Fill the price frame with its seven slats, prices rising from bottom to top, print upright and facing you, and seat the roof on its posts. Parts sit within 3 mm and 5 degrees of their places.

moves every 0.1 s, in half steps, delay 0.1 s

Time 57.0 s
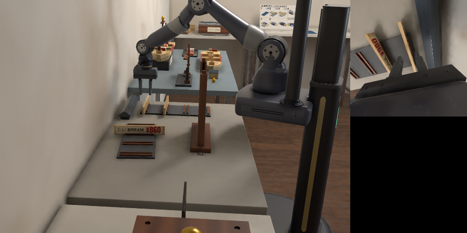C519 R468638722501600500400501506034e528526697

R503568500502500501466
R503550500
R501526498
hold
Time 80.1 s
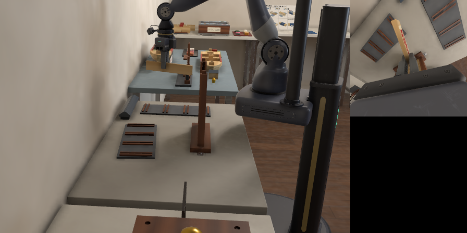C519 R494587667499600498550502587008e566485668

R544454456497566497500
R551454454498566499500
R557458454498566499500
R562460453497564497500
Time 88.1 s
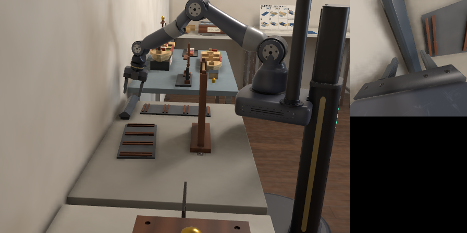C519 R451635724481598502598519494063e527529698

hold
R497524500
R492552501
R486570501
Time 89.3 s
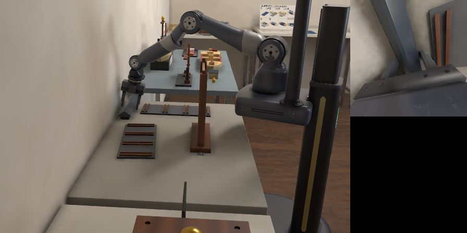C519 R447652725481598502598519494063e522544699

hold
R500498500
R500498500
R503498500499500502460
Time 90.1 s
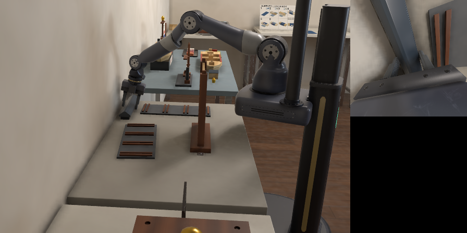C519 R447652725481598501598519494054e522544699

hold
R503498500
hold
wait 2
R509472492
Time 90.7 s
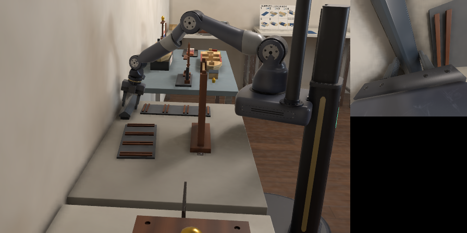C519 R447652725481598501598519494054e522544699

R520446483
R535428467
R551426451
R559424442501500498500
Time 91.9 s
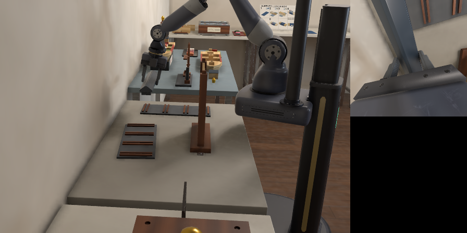C519 R479607692482598504598518494054e552494678

R556424443
R556426443501500498500
R557426438
R557428438
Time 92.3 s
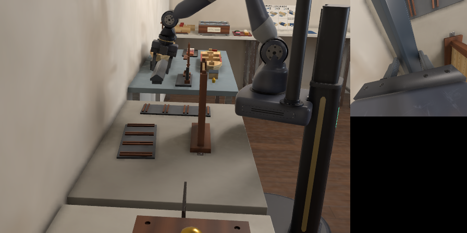C519 R490593680482598505598518495054e569483670

R557430438500500500500
R558434437
R561438434500500500500
R565444432
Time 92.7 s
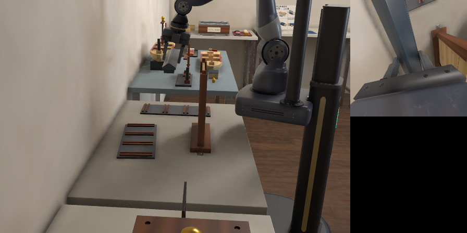C519 R502579666482598506598518494054e587478666

R566450428499500502500
R569462425
R570474423497500500500
R569486428494500500500
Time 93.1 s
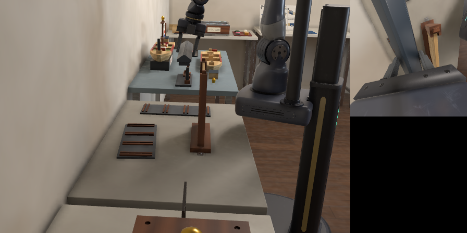C519 R517569650481598506598520494054e603476667

R564496434
R549504447496500499500
R533508462496500499500
R517504480
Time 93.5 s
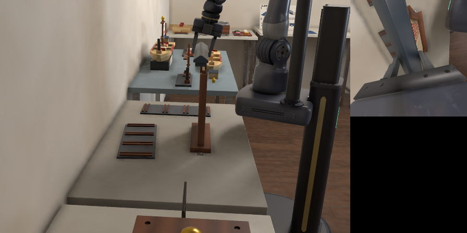C519 R529569637480598503598520493054e609477670

hold
hold
hold
hold
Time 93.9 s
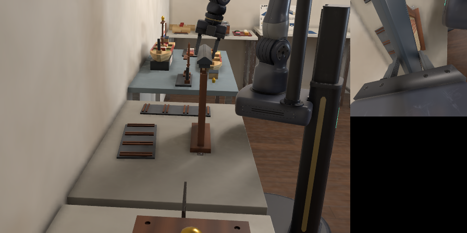C519 R530570636481598502598520493054e609477670

hold
R499500502
hold
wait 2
R502506501
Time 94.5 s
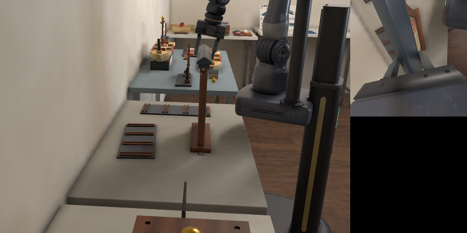C519 R530570636481598502598520493054e609477670

R502512501
R500512503
R500508503
R502506501
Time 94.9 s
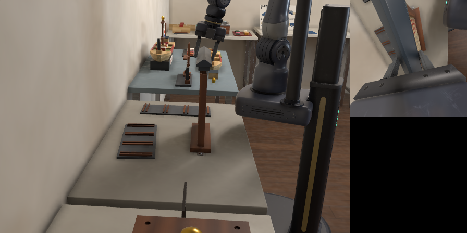C519 R530573636481598502598520493054e608477669

R502508501
R502510501
R502510501
R502512501
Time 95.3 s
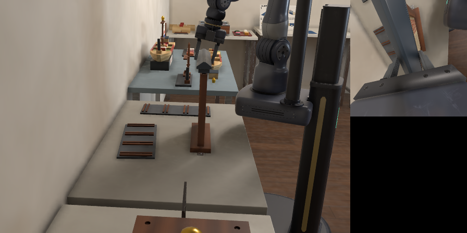C519 R530575636481598502598520493054e607477669

R500510503
R500506503
hold
hold
R502502501500500500510
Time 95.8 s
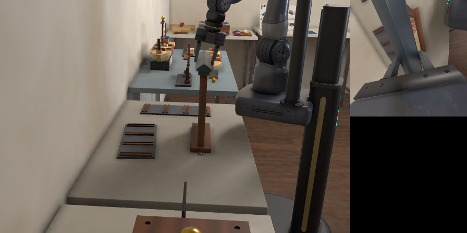C519 R530577636480598502598520493054e606477668

hold
hold
hold
R502486501499500502531
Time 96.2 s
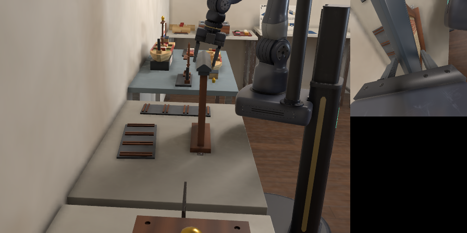C519 R530577636480598502598520494064e606477668

R507462501
R516438500
R521422500
R530422500
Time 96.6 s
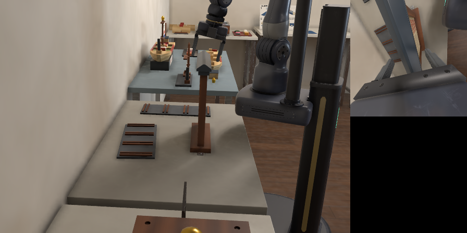C519 R532567636480598502598520493095e614477673

R540432497
R542448497
R535466499
R523482501
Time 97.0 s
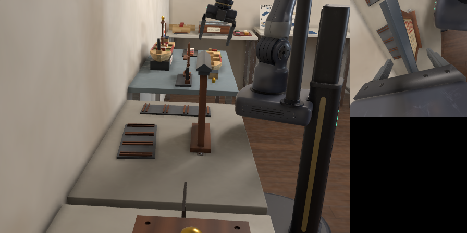C519 R541553635479598502598521493095e622479679

R510494501
hold
hold
hold
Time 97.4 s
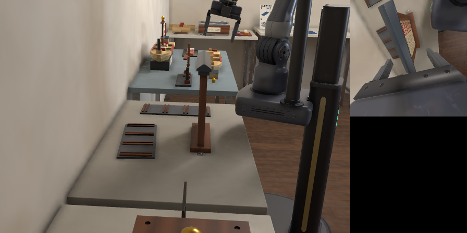C519 R543553635480598502598520493095e623479680

hold
hold
hold
hold
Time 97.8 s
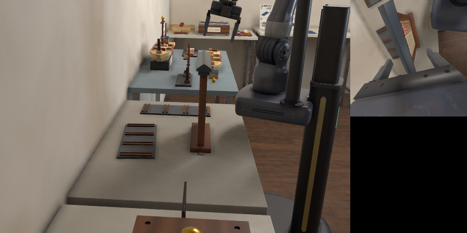C519 R543553635480598502598520493095e623479680

hold
hold
hold
hold
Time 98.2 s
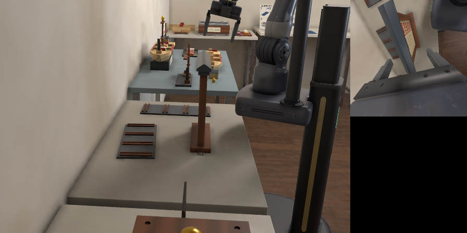C519 R543553635480598502598520493095e623479680

done
